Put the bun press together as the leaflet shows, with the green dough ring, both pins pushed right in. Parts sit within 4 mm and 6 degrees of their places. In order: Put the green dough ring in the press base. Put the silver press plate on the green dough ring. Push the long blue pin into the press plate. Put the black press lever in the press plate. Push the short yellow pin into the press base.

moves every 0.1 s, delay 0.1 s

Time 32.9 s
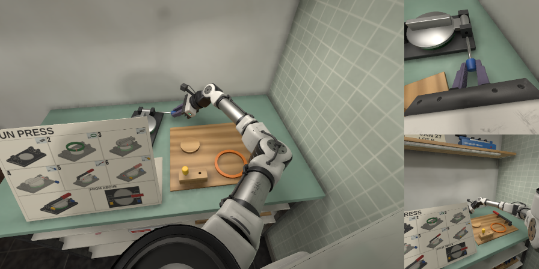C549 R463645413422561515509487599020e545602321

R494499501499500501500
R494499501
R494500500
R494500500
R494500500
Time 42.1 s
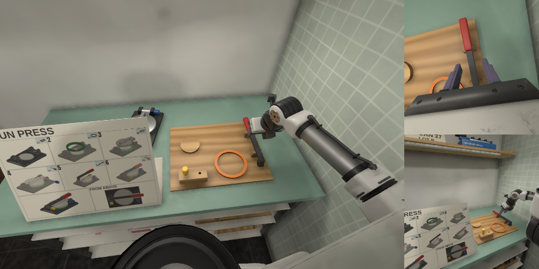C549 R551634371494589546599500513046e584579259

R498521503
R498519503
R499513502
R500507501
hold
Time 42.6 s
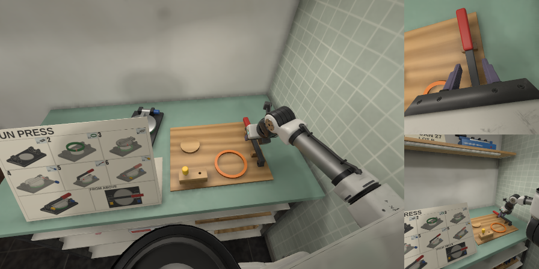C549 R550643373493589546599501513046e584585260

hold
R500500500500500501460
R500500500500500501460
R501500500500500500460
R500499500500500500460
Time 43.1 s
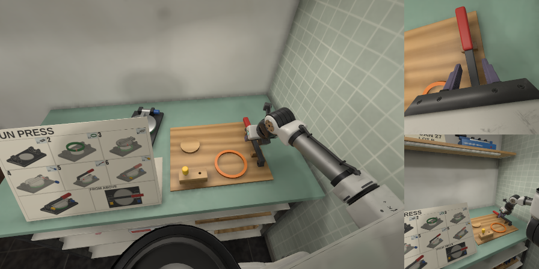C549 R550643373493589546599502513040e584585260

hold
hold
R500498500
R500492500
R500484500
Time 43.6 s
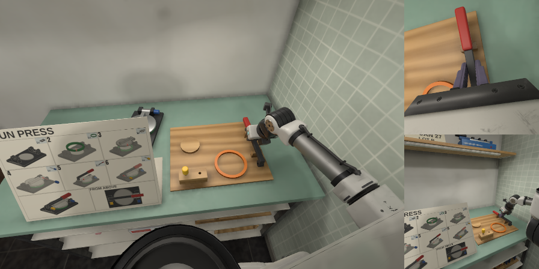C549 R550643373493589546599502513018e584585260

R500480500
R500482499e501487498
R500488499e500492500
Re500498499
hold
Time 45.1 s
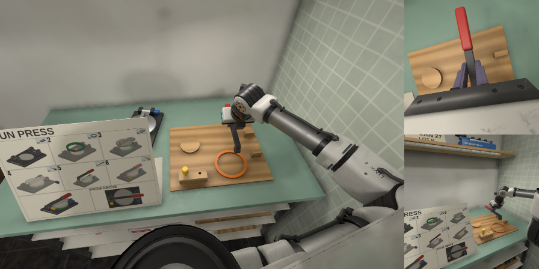C549 R525627378495589546600501508018e581575275

R445492511500502500500
R444493511500503500500
R444494511500503500500
R445494512501502500500
R445495511501502500500e468493542
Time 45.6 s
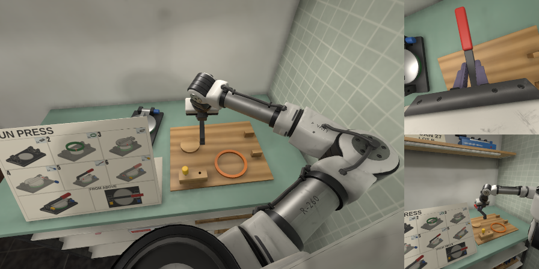C549 R495624384498589546600501503018e570570299

R445495511500503500500e463492542
R445496511500503500500e460495540
R445497511501502500500e457497537
R445498511501502500500e455498534
R445498511501503500500e453499531
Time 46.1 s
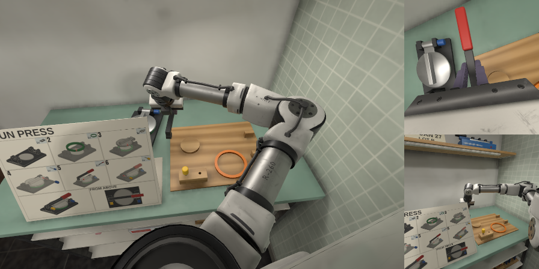C549 R466623390501589546600500497018e549568321

R445500511e450499528
R446502511500502500500e450501524
R449504510500502501500e452505520
R455507508501502501500e457505515
R469509506501502500500
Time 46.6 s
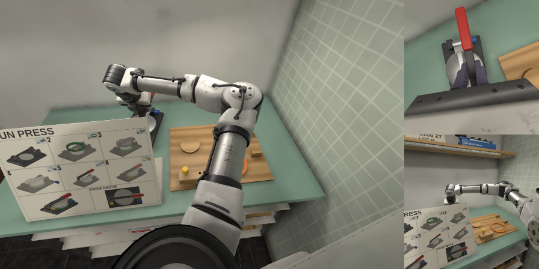C549 R437625396503589546600500492018e523569336

R483509504
R494505502
hold
hold
hold
hold
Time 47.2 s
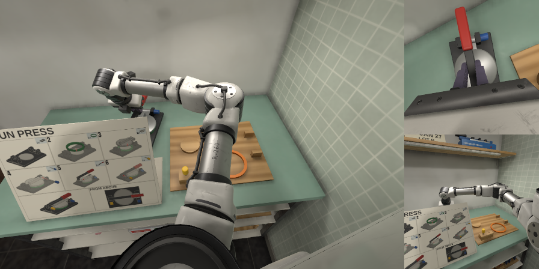C549 R430628397504589546600500491018e513571339

R500500499
R500502500
R500504500
R500505500
R500504499
R500504499
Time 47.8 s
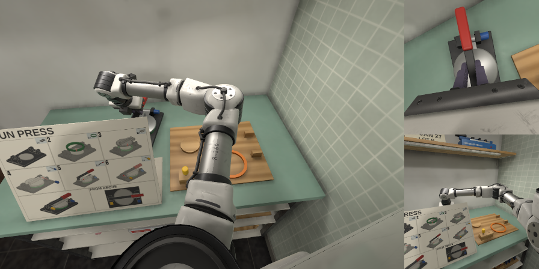C549 R430631397504589546600500491018e513572339

R500504500
R500505500
R500505500
R500504499
R500504499
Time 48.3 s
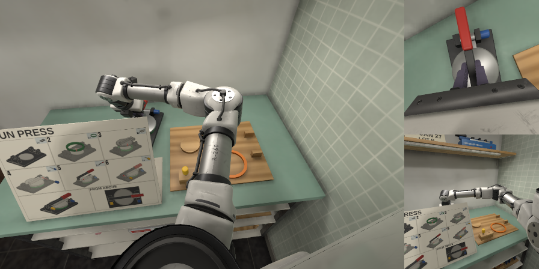C549 R430634397504589546600500491018e513574339

R500504499
R500504500
R500504500
R500504500
R500504500
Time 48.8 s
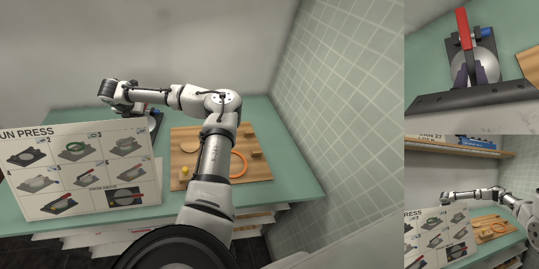C549 R430637397504589546600500491018e513576339

hold
hold
R500500500500500500514
hold
hold
hold
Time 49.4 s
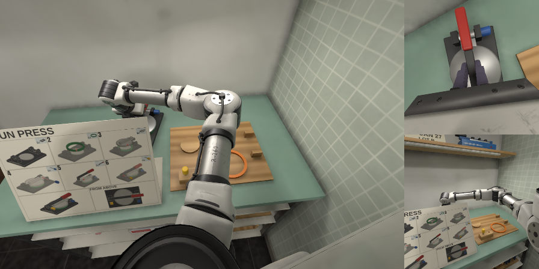C549 R430638397504589546600500491025e513576339

hold
R500495499
R500487497500500500514
R507480494499503504500e511488497
R517477490498507509500e526491493
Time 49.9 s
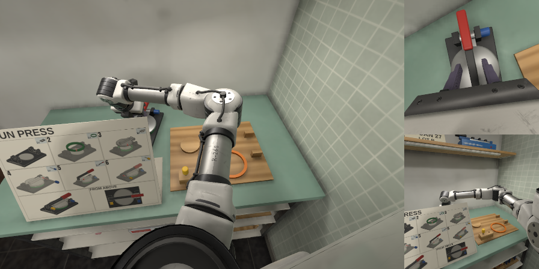C549 R430634396503589546600501491046e513575339

R529480484496512514500
R537485479494516519500
R541490476492518522500
R542492473490519523500
R540494470489519522500e554524464
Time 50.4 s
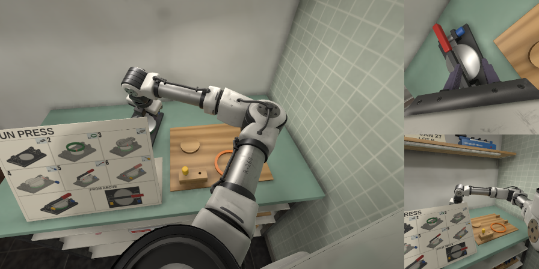C549 R448625386486591538589529464046e536577330

R538495469488520522500e550524460
R536496467486520521500e544527458
R535497465485520521500e538532455
R533498464484519520500e534531452
R531499462483519520500e530530449
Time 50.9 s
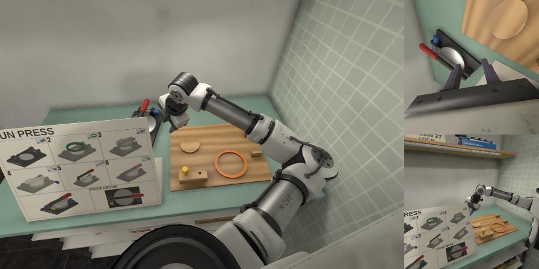C549 R467622369462589526553544428046e562592309

R529499460482519520500
R527500459480518519500
R525501458479517518500e514531445
R523503456478517517500e510528443
R518506456479515516500e505527444
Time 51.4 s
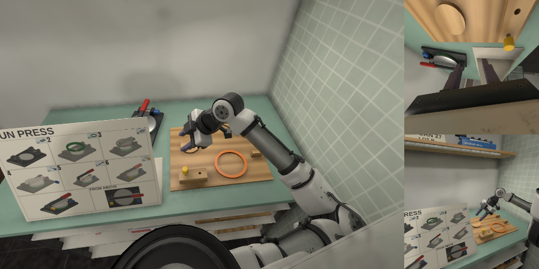C549 R482622347440579514511526404046e574608280

R513509459481513514500e499525449
R506510469485509510500e497520462
R501511481490505506500e496513477
R499508491495502503500
hold
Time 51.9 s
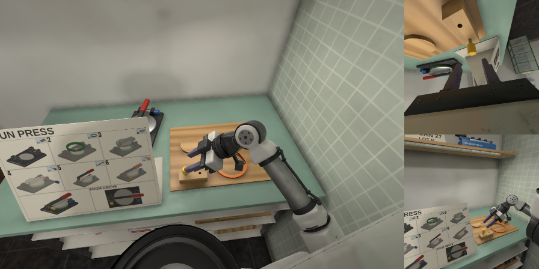C549 R487626331428569507491500400046e574620257

hold
R498506500
R497512499
R495518499500500499500
R493521499
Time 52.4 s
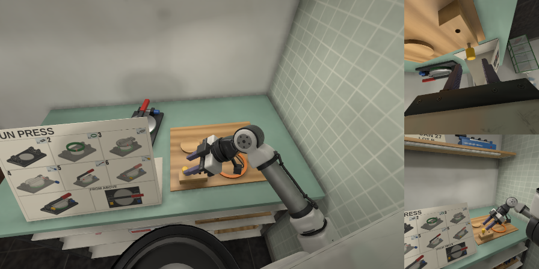C549 R486630331428569506491499400046e573622255

R493518500
R495512500
R498506500
hold
hold
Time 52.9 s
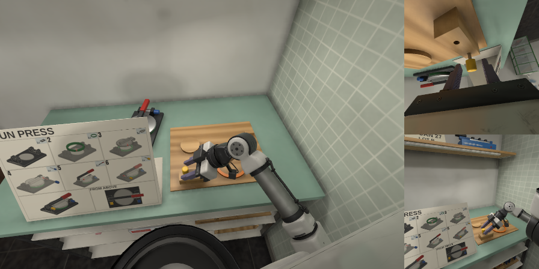C549 R483636331428569506491499400046e571626254

R500500500499500500460
R500500500499500500460
R500500500500500500460
hold
R500500500500500500468
hold
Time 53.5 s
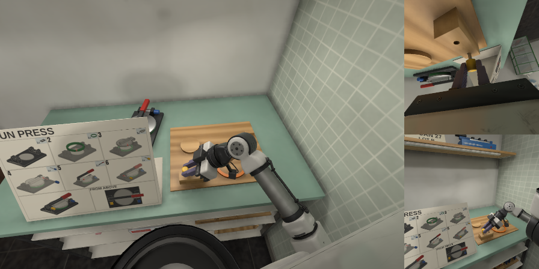C549 R483636331428569506491499400021e571626254

R500499500
R500494500
R500487500
R500479500e507487509
R500475500
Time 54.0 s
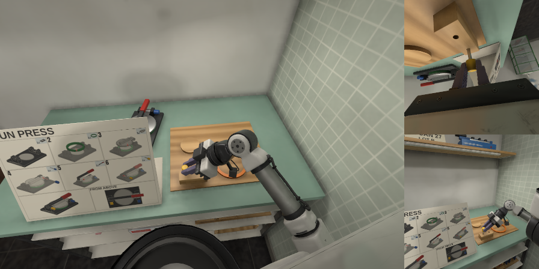C549 R483633331428569506491499400021e571625255

R500478500
R499485500
R500492501
hold
R500500500
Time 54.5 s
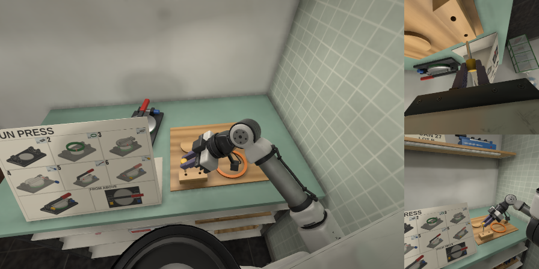C549 R483624331428569506491499400021e574619259

hold
R500499501
R500495504497503500500
R501491509492508501500
R500491515485514502500
R498494519480520502500
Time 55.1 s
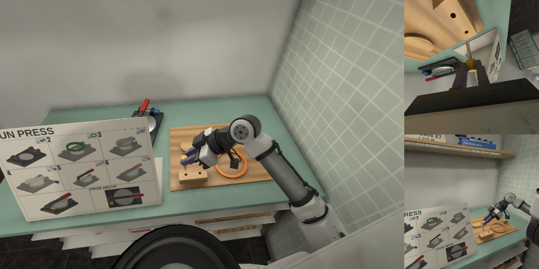C549 R483622333428569506483490402021e575617262

R497497522476524502500e505480519
R496500522475525502500
R494501521474526502500
R493502521474526503500
R492504520475526503500e500485517
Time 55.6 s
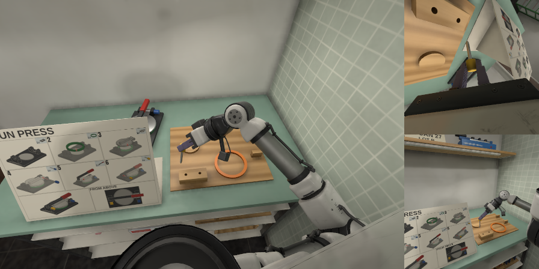C549 R481621344429570506445450433021e576608272

R491505519475526503500
R490505518474527502500
R489505517474527502500
R488506516474526503500e497487517
R487507515475526503500
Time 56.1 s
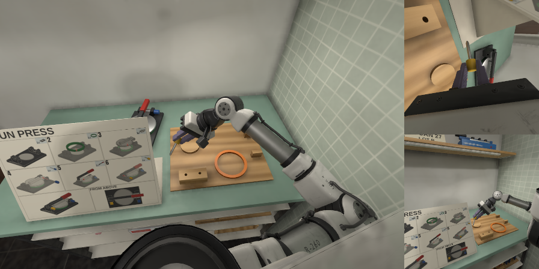C549 R475624354429570506429429496021e576601282

R486507514475526503500
R485508514475527503500
R484509513474527503500e494486518
R483509512474526503500
R482509511475526503500
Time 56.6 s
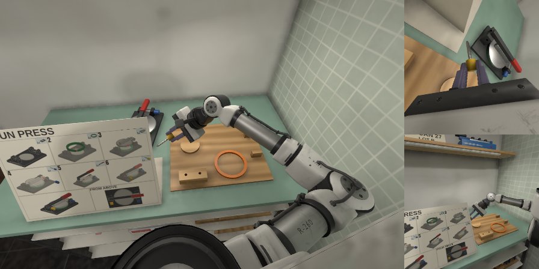C549 R467629362430571507446441560021e573595292

R481510510475527502500
R480512508475527502500
R479513507475526503500e489489519
R479516506476525503500
R480517505479522503500
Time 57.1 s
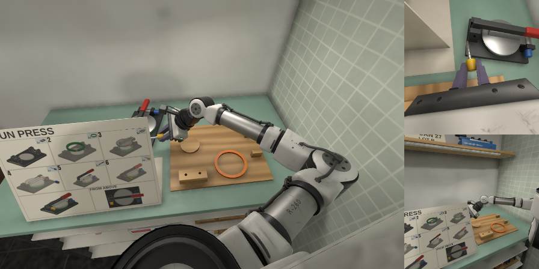C549 R457635366430571507488478597021e567589302

R485515503486516502500
R491513501491510501500
R496508500
hold
R500500500500500500500
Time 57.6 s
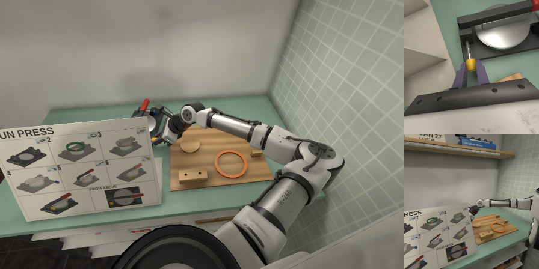C549 R451642367431572508509498600021e563588308

R500500500
hold
R498501500
R495501500500501501500
R494501500
R494501500
R494501500
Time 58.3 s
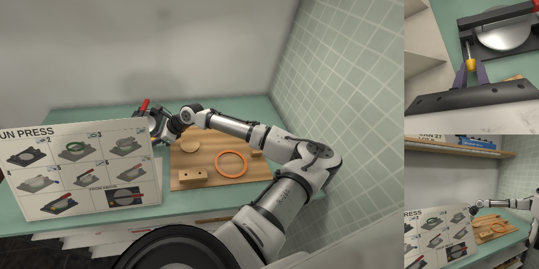C549 R449642367430571508510498600021e563589309

R494501500
R495500501
R495500501
R494500500e497496504
R494500500
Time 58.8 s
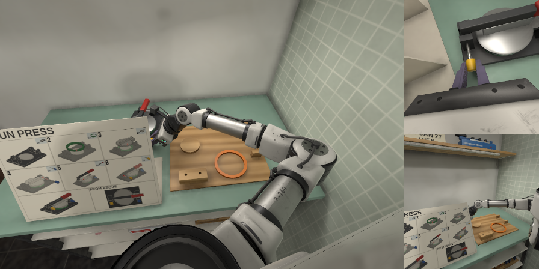C549 R446642368430571508510498600021e561589311

R494499500
R494499501
R494500501
R494500501
R494500500
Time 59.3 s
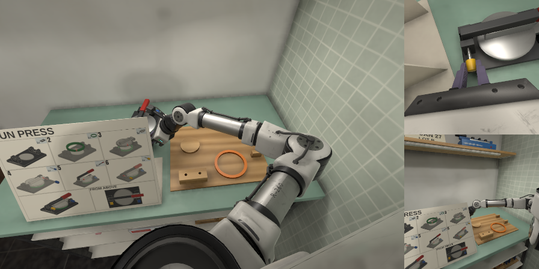C549 R443642368430571508510498600021e559588313

R495499500
R495499500
R494499501
R493500501
R494500500
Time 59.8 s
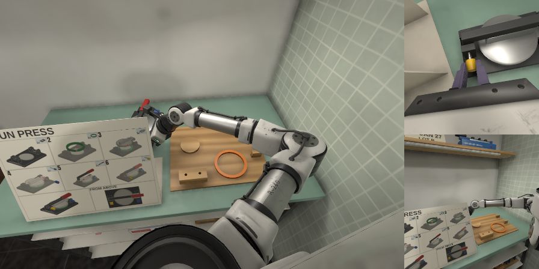C549 R440642368430571508510498599021e557587315

R495499500
R495499500
R494499501
R494500501
R494500500
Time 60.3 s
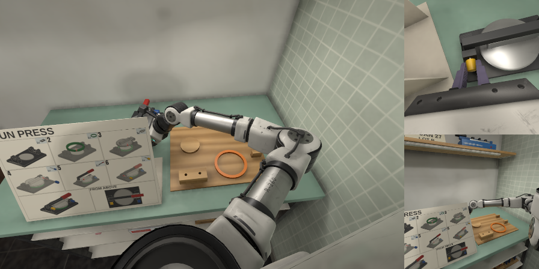C549 R437642368430571508510498599021e555587317

R495499500
R495499500
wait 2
R497500500501500501512
R499500500500500501516
hold
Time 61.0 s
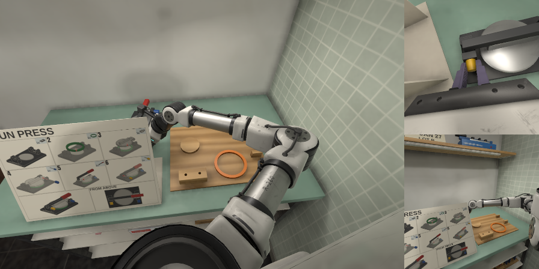C549 R436642368431572508510498600021e554586318

hold
hold
R501499499
R501493499e501491500
R500484500e502486500
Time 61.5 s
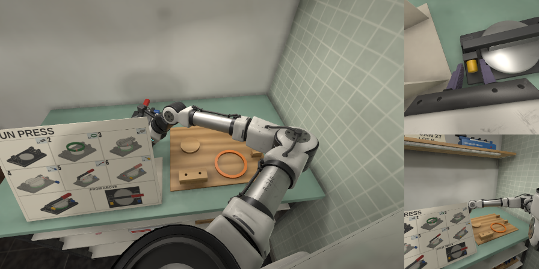C549 R436642368430571508510499600037e554587318

R501474501500500499500e500484501
R503466503500500497540e500480501
R507458507500500496540
R511456511499500494540
R513459513499500494540e495470502
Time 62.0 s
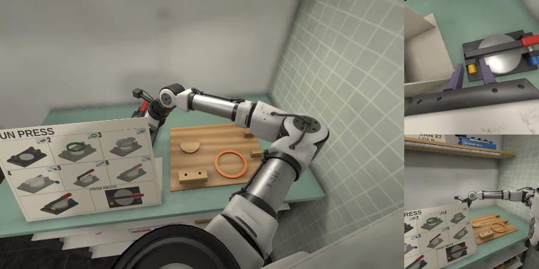C549 R438625370434575508510498600037e554577318

R511465511499500495540
R508474508500500497540
R504483506500500499540
R502492503500500500540
R501498501500500500540
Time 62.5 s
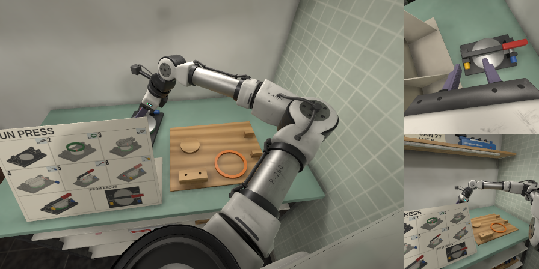C549 R443611375439579507510498600056e553566318

R500500500500500500540
R500501500500500500533
hold
hold
hold
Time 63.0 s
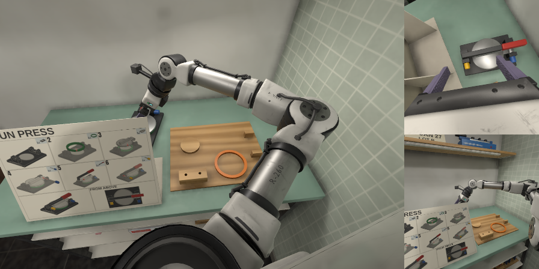C549 R443611375439579507510498600110e553566318

hold
hold
hold
hold
hold
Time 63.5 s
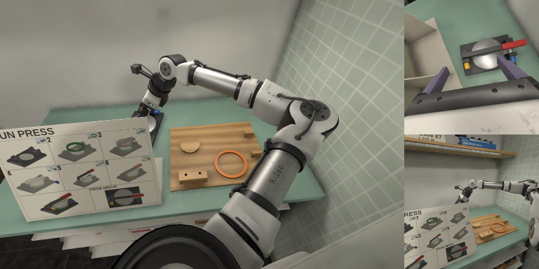C549 R443611375439579507510498600110e553566318

hold
hold
